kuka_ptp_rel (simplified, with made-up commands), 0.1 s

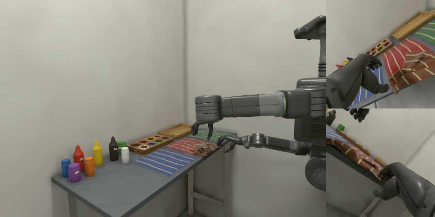R joints 5 17 -35 108 -37 -39 54, 493 -83 -4, 64 8 -76, 76 10 65, 40, tips 15 19 125, 22 74 125, 4 74 126, -12 75 122, -28 77 109. L joints 88 38 -98 116 33 -78 95, 510 113 122, 22 -4 -98, -97 -12 -21, 62, tips 15 -8 124, 21 -85 125, 4 -86 125, -13 -86 122, -27 -84 111. Torso joints 323. Base. Camera -100 1028 448, 70 -70 -16, -71 -70 -3

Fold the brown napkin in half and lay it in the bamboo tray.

R: PTP_REL {A1 0.31, A2 0.90, A3 -0.17, A4 0.37, A5 1.33, A6 0.34, A7 -0.26}
R: GRIP(37.8)
L: PTP_REL {A1 -0.88, A2 0.02, A3 -0.73, A4 0.71, A5 -3.32, A6 -0.29, A7 1.09}
L: GRIP(56.6)
L: SET_thumb({thumb_x 0.0, thumb_y -1.7, thumb_z 0.0})
L: SET_index({index_x 0.0, index_y 1.0, index_z 0.0})
L: SET_ring({ring_x 0.0, ring_y 1.2, ring_z 0.0})
L: SET_little({little_x 0.0, little_y 0.9, little_z 0.2})
